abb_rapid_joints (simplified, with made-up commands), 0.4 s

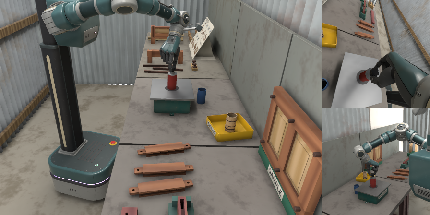R joints 110 6 -121 78 105 -103 163, 544 -35 192, 1 0 -100, -17 -99 0, 12, tips 15 28 124, 16 65 126, 6 45 62, -10 43 56, -22 42 51. Torso joints 568. Base. Camera 827 -1179 634, -24 84 -48, 96 29 1
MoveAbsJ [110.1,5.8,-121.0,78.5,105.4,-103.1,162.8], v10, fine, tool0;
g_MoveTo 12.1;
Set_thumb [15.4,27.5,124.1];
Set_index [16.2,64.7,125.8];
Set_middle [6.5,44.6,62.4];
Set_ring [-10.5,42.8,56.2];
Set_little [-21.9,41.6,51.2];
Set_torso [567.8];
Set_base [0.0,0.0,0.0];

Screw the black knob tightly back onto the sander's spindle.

MoveAbsJ [110.1,5.9,-120.9,78.5,105.6,-103.1,162.5], v10, fine, tool0;
g_MoveTo 11.4;
Set_thumb [14.7,27.0,124.2];
Set_index [15.6,65.3,125.8];
Set_middle [6.4,44.8,62.9];
Set_ring [-10.7,43.1,56.1];
Set_little [-21.4,41.3,51.4];
